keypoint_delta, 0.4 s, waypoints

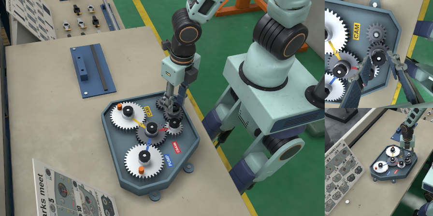R 90 727 653, 0 100 0, 71 -1 70, 40. Base. Camera 828, 5 75 65, 100 -7 0

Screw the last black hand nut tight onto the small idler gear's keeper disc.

R500500500515500514483501484 B500500500
